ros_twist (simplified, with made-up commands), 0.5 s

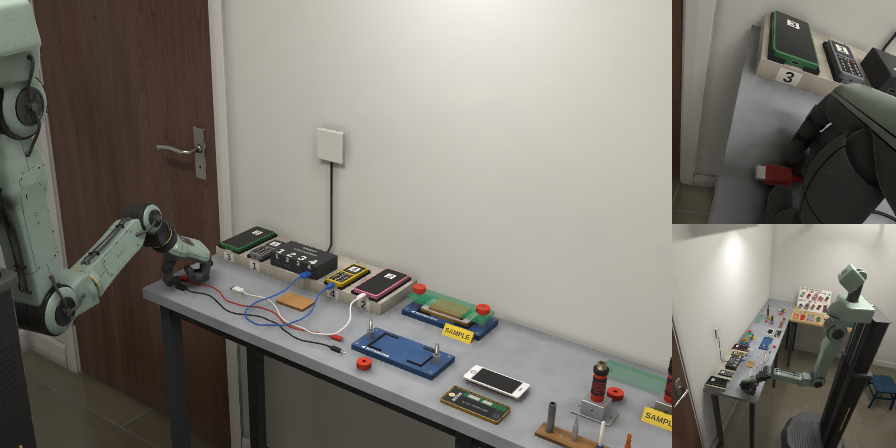R 587 0 797, 11 17 -98, 84 -54 0, 15, tips 22 33 128, 23 80 130, 8 52 90, -13 48 79. Base. Camera -976 -1083 1728, 85 37 -38, 40 -92 0

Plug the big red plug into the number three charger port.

twist: {linear: {x: 0.000, y: 0.000, z: 0.000}, angular: {x: 0.00, y: 0.00, z: 0.00}}
gripper: {position: 0.006}
thumb: {thumb_x: 0.000, thumb_y: 0.010, thumb_z: -0.001}
index: {index_x: 0.003, index_y: -0.015, index_z: -0.001}
middle: {middle_x: 0.000, middle_y: 0.000, middle_z: 0.000}
ring: {ring_x: 0.000, ring_y: 0.000, ring_z: 0.000}
cmd_vel: {linear: {x: 0.000, y: 0.000}, angular: {z: 0.000}}
